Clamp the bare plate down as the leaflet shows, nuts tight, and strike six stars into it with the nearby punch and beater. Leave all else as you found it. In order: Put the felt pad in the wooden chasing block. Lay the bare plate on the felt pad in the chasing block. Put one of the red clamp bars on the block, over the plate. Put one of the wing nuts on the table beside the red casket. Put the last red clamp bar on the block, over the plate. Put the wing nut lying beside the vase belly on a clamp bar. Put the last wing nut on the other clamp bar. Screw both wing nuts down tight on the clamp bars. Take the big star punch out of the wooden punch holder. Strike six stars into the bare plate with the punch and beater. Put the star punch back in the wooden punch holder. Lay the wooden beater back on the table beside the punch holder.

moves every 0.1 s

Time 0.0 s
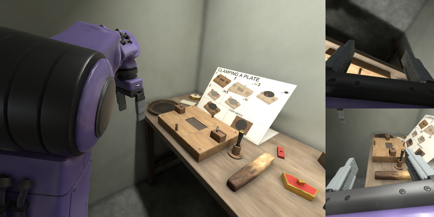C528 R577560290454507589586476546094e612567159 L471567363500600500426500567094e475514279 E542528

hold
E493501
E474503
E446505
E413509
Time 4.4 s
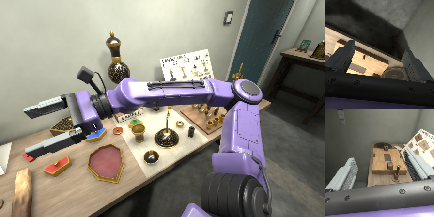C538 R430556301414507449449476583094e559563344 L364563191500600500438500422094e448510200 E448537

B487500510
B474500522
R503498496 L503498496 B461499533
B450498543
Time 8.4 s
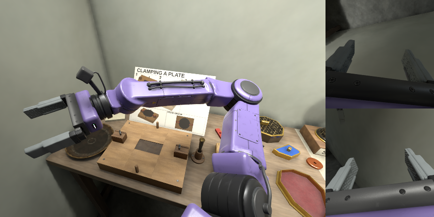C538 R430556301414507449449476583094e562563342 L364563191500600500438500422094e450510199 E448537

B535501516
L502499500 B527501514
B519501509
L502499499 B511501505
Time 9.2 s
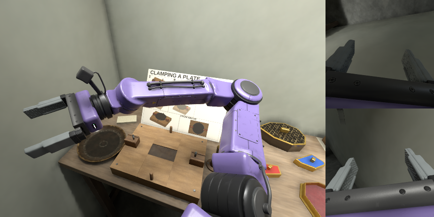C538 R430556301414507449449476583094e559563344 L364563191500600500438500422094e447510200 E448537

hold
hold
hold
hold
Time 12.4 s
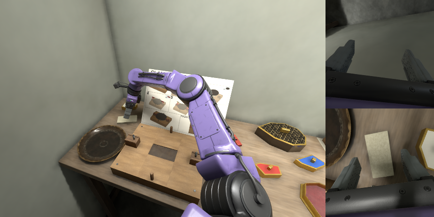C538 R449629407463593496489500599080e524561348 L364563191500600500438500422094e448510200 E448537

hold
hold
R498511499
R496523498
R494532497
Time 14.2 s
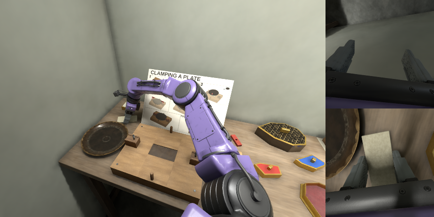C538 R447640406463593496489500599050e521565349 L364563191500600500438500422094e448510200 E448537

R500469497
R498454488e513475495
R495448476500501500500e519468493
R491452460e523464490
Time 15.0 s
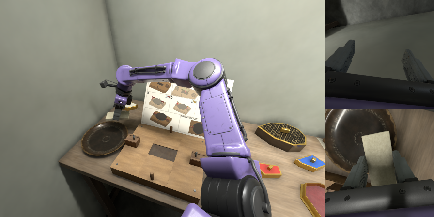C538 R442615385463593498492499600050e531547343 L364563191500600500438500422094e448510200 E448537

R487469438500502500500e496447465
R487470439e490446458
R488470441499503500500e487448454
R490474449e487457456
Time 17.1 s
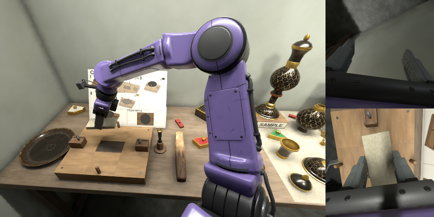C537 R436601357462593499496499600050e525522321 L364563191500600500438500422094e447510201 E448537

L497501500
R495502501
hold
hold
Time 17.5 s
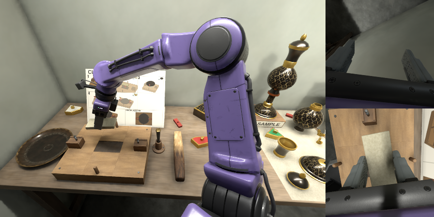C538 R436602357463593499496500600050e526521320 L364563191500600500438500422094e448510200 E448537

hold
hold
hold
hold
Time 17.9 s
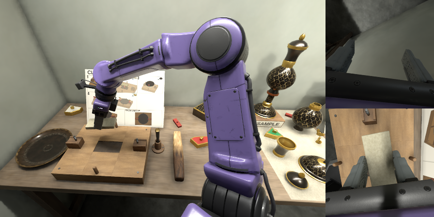C538 R436602357463593499496499600050e526521321 L364563191500600500438500422094e448510200 E448537

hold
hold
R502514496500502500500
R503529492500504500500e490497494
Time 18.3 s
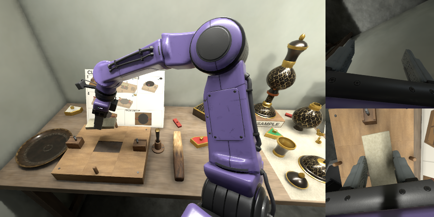C538 R436602357463593499496499600050e525521321 L364563191500600500438500422094e448510200 E448537

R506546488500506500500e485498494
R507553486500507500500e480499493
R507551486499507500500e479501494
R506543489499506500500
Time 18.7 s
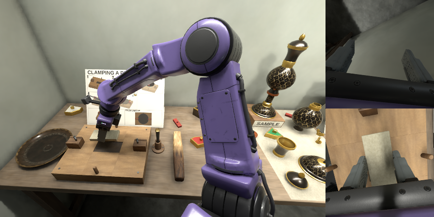C538 R437617353463593501503500600050e520521319 L364563191500600500438500422094e448510200 E448537

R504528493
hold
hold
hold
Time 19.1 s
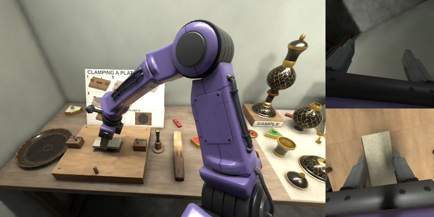C538 R438624351463593502506500600050e517522319 L364563191500600500438500422094e448510200 E448537

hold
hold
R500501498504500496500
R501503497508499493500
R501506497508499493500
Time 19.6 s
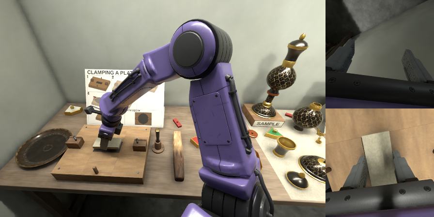C538 R438625351466594504506497600050e514521316 L364563191500600500438500422094e448510200 E448537

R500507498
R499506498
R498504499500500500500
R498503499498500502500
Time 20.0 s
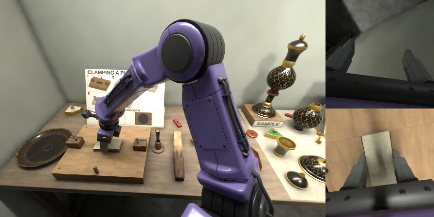C538 R438627350469595509505493600050e511520313 L364563191500600500438500422094e448510200 E448537

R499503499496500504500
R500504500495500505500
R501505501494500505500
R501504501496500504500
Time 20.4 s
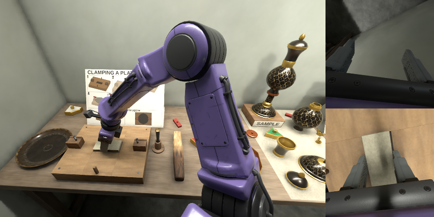C538 R438628350465594504505497600050e513522317 L364563191500600500438500422094e448510200 E448537

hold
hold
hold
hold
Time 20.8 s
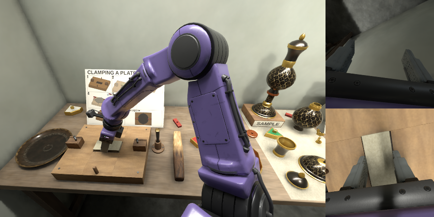C538 R438628350463593503505499600050e515523319 L364563191500600500438500422094e448510200 E448537

hold
R500500500500500500520
hold
R500500500
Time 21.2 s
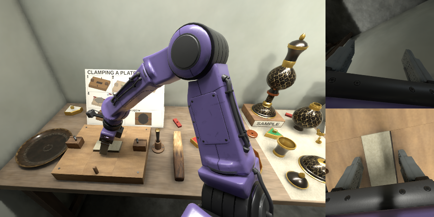C538 R438628350463593502505499600070e515523319 L364563191500600500438500422094e448510200 E448537

hold
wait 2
R500489500
R500477500
R500462500
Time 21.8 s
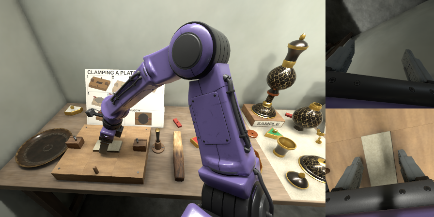C538 R438626350463593502505499600070e516522318 L364563191500600500438500422094e448510200 E448537

R500454500
R500456500e516488487
R499464500
R500478500
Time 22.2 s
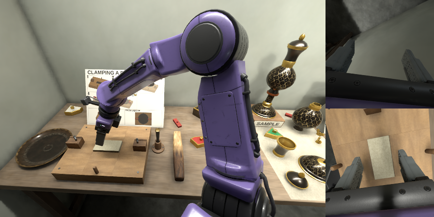C538 R438613350463593503505499600070e521518314 L364563191500600500438500422094e448510200 E448537

hold
hold
hold
hold
R498500499
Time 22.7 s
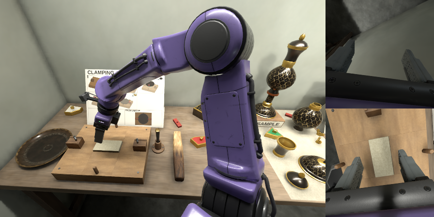C538 R438610350463593503505499600070e522517313 L364563191500600500438500422094e448510200 E448537

R493500496499498502500
R483498490498496506500
R470496482498494512500
R456491474497492519500e501508514
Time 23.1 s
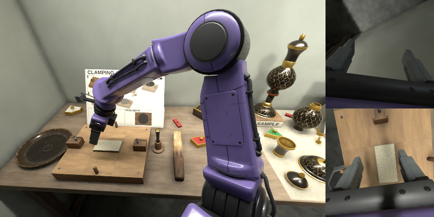C538 R432609347456590499501501600070e522518315 L364563191500600500438500422094e448510200 E448537

R444484466497490525500e501511517
R435474462497490531500e502514522
R431463461498492535500e505518527
R431450464500496538500e507522530
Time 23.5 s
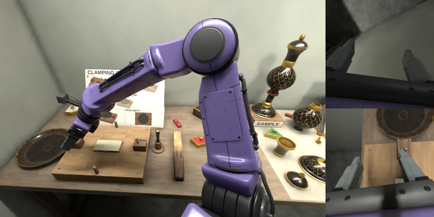C538 R412602335431572491490503599070e522522320 L364563191500600500438500422094e448510200 E448537

R436438472501501540500e509525533
R445428484502508539500
R459423500502515536500e514532535
R476424516503521530500e517535535
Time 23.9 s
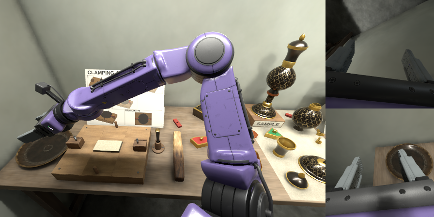C538 R395580330408538499498498600070e524529330 L364563191500600500438500422094e448510200 E448537

R493430530502526523500e520538534
R511440542501529514500e522540532
R526454549499531504500e523539528
R540468551496529495500e525538524
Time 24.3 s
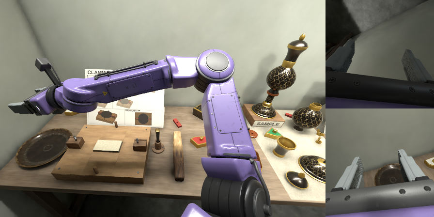C538 R398561343407524528529498596070e531540339 L364563191500600500438500422094e448510200 E448537

R551483547494525488500e525536520
R558494540492520483500e526534516
R562502530490514479500e526531513
R563507521489509478500e525528509
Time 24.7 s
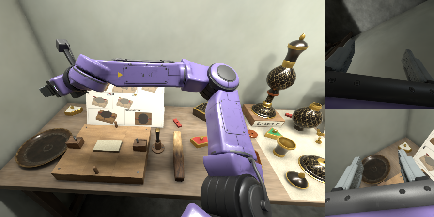C538 R415559355421542544549499587070e539551345 L364563191500600500438500422094e448510200 E448537

R561509512488504478500e524523506
R556510504489500479500e522521504
R550509499490497482500e519517502
R542508496491496485500e516513501
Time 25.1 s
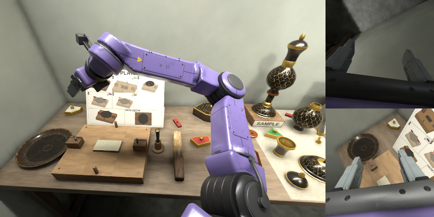C538 R433562357432563538549499587070e546558347 L364563191500600500438500422094e448510200 E448537

R532505495493496489500e512511501
R522503495495497492500
R512502497
R505501498
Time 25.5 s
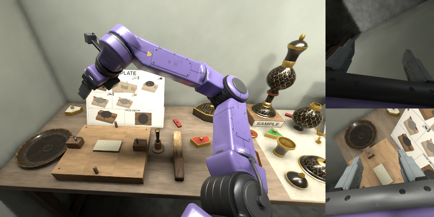C538 R440563356437570533546500589070e549561347 L364563191500600500438500422094e448510200 E448537

hold
hold
hold
L498502503
L493508516503502501500
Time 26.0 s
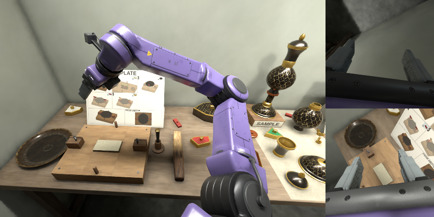C538 R440563355437571533546500589070e549561347 L364563191500600500438500422094e448510200 E448537

L484518537507505501500
L475531566513508502500
L470545595519510502500
L470557623526511502500e463513514
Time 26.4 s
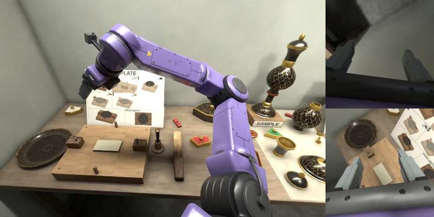C538 R440563355437570533546500589070e549561347 L357573212499599513431509428094e442511202 E448537

L478565646532509500500
L490568663538506497500
L504566671542500493500
L516559669545493489500
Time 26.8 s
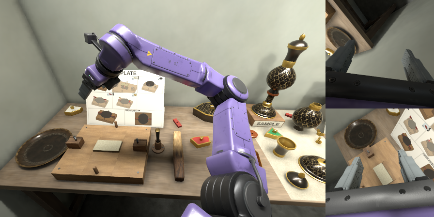C538 R440563355437571533546500589070e550561347 L353594261504587550428537441094e428518207 E448537

L524548658544485484500
L528537641540478480500e453538510
L527527620535473476500e456539507
L523521598528470473500e460539504
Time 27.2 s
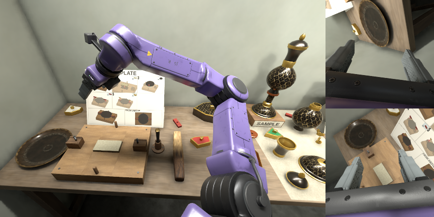C538 R440563355437571533546500589070e550561347 L362607306505558582452573451094e413530212 E448537

L517518575522470471500e465538502
L513516556515472471500e471535501
L509514540510476474500e476530499
L507511527506481479500e482524499
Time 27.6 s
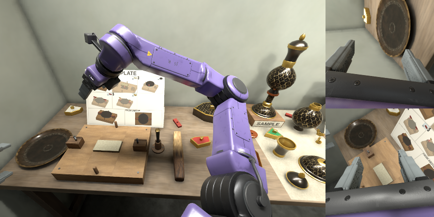C538 R440563355437571533546500589070e550561347 L366613324495543590491589456094e404541213 E448537

L504508516503487485500e488517498
L502504508502493491500e493510499
L501502503
hold
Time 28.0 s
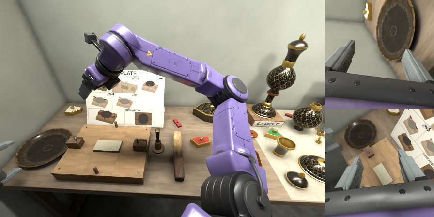C538 R440563355437571533546500589070e549561347 L367614327491542590504591458094e401545213 E448537

hold
hold
L500510500500500500478
L500522500500499500460
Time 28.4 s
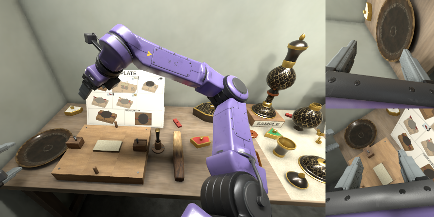C538 R440563355437571533546500589070e549561347 L367615327491542590504591458070e400546213 E448537

L500536500500499500460
L499543500500499500468
L499540500
L499533499
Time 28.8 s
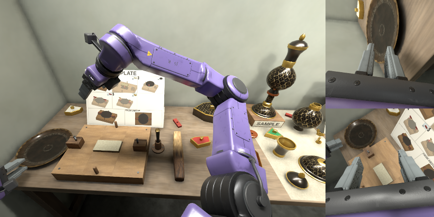C538 R440563355437571533546500589070e550561347 L367628327491542590504591458023e397553215 E448537

L500520499
L500510499
L500503500
hold
hold
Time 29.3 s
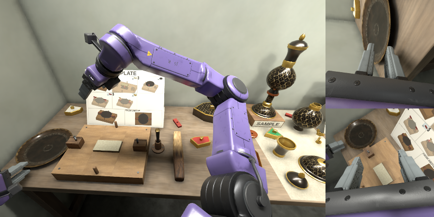C538 R440563355437571533546500589070e549561347 L367632327491542590504591458023e396557216 E448537

hold
L500502500
L500505501
L500507501
L500508501
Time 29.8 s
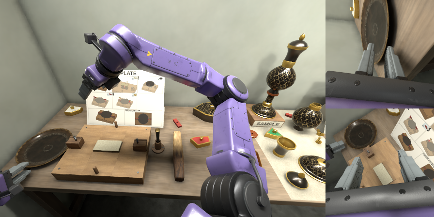C538 R440563355437571533546500589070e549561347 L367633327491542590504591458023e396557216 E448537

L500508501
L500507501
L500507501
L500508501
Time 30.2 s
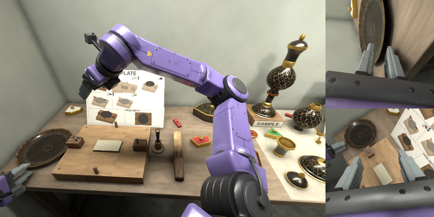C538 R440563355437571533546500589070e549561347 L367635328491542590504591458023e396559217 E448537

L500508501
L500508502
L500507502
L500508501
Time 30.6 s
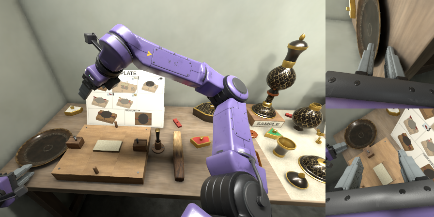C538 R440563355437571533546500589070e549561347 L367638328491542590504591458023e396561218 E448537

L500508501
L500500500
hold
hold
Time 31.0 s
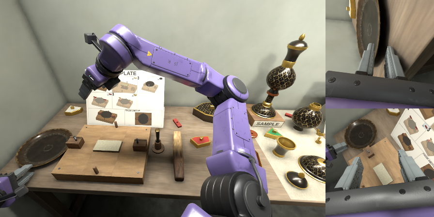C538 R440563355437571533546500589070e550561347 L367638328491542590504591458023e396562218 E448537

hold
hold
hold
L499500506
L498500513
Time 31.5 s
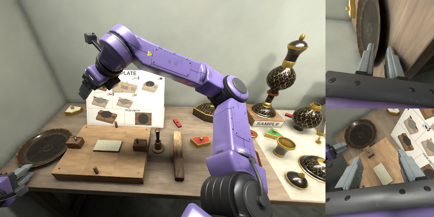C538 R440563355437571533546500589070e549561347 L367638329491542590504591458023e396562218 E448537

L498500519499501500500
L498500522
L498500522
L497500520
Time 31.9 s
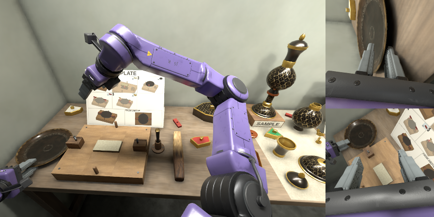C538 R440563355437571533546500589070e549561347 L366638336492543590504590457023e398565223 E448537

L498500514
hold
hold
hold
hold
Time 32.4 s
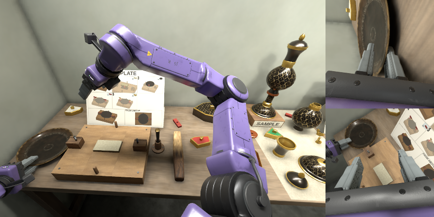C538 R440563355437570533546500589070e549561347 L366638338492543590504590457023e400567226 E448537

L500500501501500500477
hold
hold
L499498500500500500500
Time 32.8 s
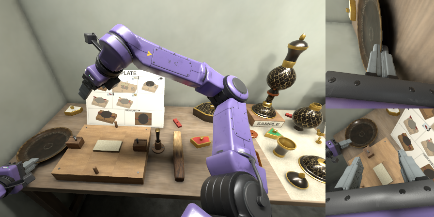C538 R440563355437571533546500589070e550561347 L366638338492543590504590457003e400567226 E448537

hold
hold
L500499500
hold
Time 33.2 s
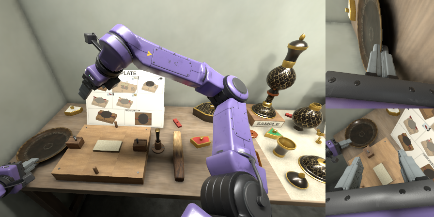C538 R440563355437571533546500589070e550561347 L366638338492543590504590457003e400567226 E448537

hold
hold
L500482500505500500500
L500463500507500501500
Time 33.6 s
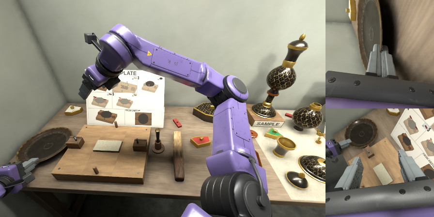C538 R440563355437571533546500589070e550561346 L366637338492542590504591458003e400566226 E448537

L499442500508501501500
L502431499506503501500e505460488
L510429499503508500500
L521434498502513500500
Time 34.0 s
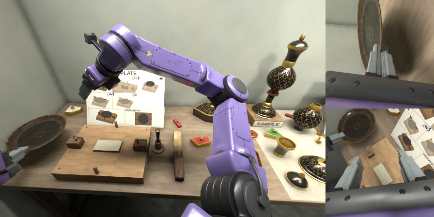C538 R440563355437571533546500589070e550561347 L367616338495538593502593462003e401555222 E448537

L541453497501516500500
L558473495501517500500
L571489494501517500500
L576496493501517500500e505483490
